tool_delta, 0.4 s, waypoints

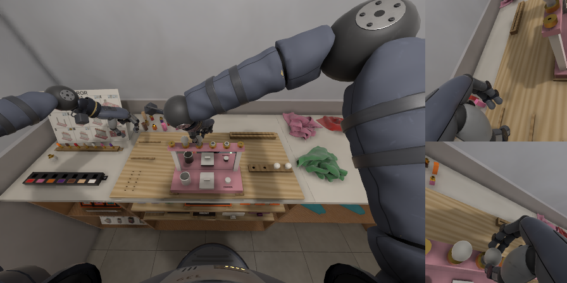R -53 386 365, 0 100 0, 32 0 95, 21, tips 14 28 124, 24 65 124, 6 65 125, -10 43 56, -22 42 51. L -356 421 435, 0 100 1, -77 0 -64, 35, tips 16 -22 124, 23 -72 125, 6 -72 125, -10 -40 66, -21 -39 59. Base. Head 0 48. Camera 1455, 0 74 67, 100 0 0

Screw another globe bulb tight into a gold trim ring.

R500501500500500554485t502514496i499494498m500492497r500499500l501499500 L500499500500500500499t500500500i500500500m500501500r500500499l500500500
